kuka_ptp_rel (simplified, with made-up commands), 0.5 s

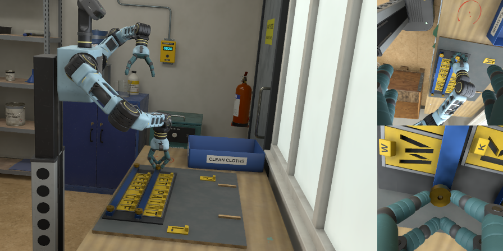R joints 50 36 -80 100 59 -77 -121, 406 -102 52, -2 8 -100, -100 -6 2, 19, tips 18 -17 130, 19 18 130, -19 5 126, -19 -5 125. L joints 149 66 -114 133 -44 80 64, 302 141 444, -1 -34 -94, 100 0 -1, 112, tips 19 66 131, 19 -66 131, -19 -66 131, -19 66 131. Torso joints 846. Base. Camera 330 -1801 652, 12 97 -23, 99 -10 7

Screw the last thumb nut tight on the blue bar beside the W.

R: PTP_REL {A1 -6.04, A2 -0.59, A3 6.97, A4 0.73, A5 -8.72, A6 -3.01, A7 55.23}
R: GRIP(3.8)
R: SET_thumb({thumb_x 0.0, thumb_y 2.9, thumb_z -1.0})
R: SET_index({index_x 0.0, index_y -3.5, index_z -1.4})
R: SET_middle({middle_x 0.0, middle_y -1.2, middle_z 0.7})
R: SET_ring({ring_x 0.0, ring_y 1.3, ring_z 0.2})
L: PTP_REL {A1 0.00, A2 -0.03, A3 0.01, A4 -0.07, A5 0.02, A6 0.03, A7 -0.03}
